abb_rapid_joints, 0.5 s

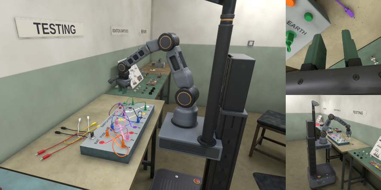R joints 13 18 107 -9 44 -73, 509 -124 138, 16 -15 -98, 89 -40 21, 29. Torso joints 434. Base. Camera 35 958 532, 27 -90 -34, -96 -29 2
MoveAbsJ [13.0,18.2,106.6,-8.8,44.4,-72.8], vmax, fine, tool0;
g_MoveTo 28.9;
Set_torso [433.9];
Set_base [0.0,0.0,0.0];

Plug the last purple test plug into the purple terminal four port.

MoveAbsJ [15.9,28.8,96.2,-10.6,47.3,-94.4], vmax, fine, tool0;
